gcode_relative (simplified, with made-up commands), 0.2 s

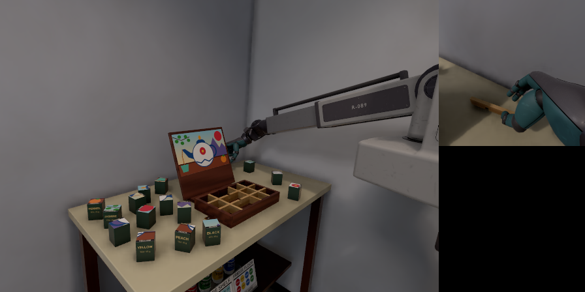R 790 246 54, -27 44 -86, 85 53 0, 33, tips 15 24 122, 24 72 123, 6 71 123, -8 31 78, -18 32 70. Base. Camera -277 740 390, 90 -38 -22, -38 -92 4

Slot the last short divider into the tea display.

G91 G1 X-8.0 Y12.3 Z4.4 A-6.8 B-3.7 C0.0 S32.7
